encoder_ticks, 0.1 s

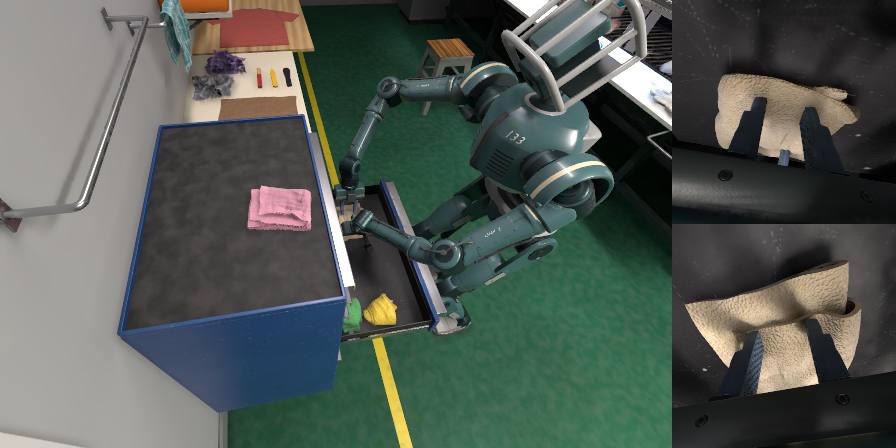R joints 68 40 -110 81 87 -46 -47, 454 -196 601, 0 22 -98, -100 2 0, 40. L joints 51 5 -83 59 74 -51 -42, 458 -94 602, 0 -47 -88, 100 1 -1, 32. Torso joints 303. Base. Camera 712 651 1639, -15 -60 -79, -98 19 4
2824,2501,802,2974,3040,1524,1511,40,2626,2099,1101,2715,2887,1473,1572,32,303,0,0,2048

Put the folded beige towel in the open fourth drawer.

2823,2500,802,2973,3040,1524,1510,40,2625,2104,1101,2718,2887,1472,1571,32,303,0,0,2048
